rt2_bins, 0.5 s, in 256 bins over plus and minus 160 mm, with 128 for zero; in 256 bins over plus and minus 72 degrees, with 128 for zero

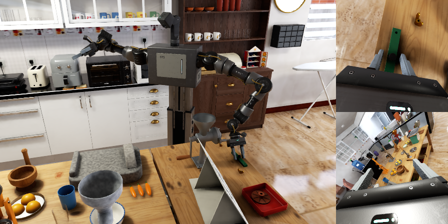R 407 -540 614, 95 -24 -21, -31 -86 -41, 110. L 346 524 19, 47 32 -82, 56 -83 0, 46. Base. Camera 1742 550 926, -86 -31 -41, -33 94 -1

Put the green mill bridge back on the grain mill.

0 128 128 128 128 128 128 0 128 128 127 128 128 128 239 128 128 128
